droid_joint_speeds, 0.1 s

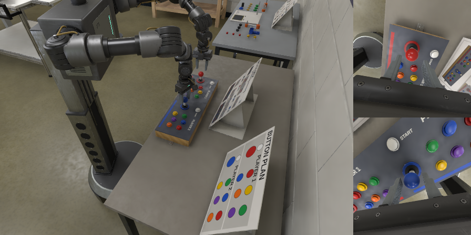R joints 95 -7 -128 84 -51 9 -139, 501 -6 115, 0 0 -100, -62 -79 0, 46. L joints 99 24 -127 81 -57 13 -138, 591 260 157, 0 0 -100, 96 -30 0, 46. Torso joints 887. Base. Camera 540 -949 907, -7 71 -70, 100 8 -1

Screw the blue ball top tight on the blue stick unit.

[0.01, -0.07, -0.03, -0.08, -0.04, 0.09, -0.11, 0.58, 0.00, -0.01, 0.00, -0.01, 0.00, 0.01, 0.00, 0.58, -0.001, 0.000, 0.000, 0.00]
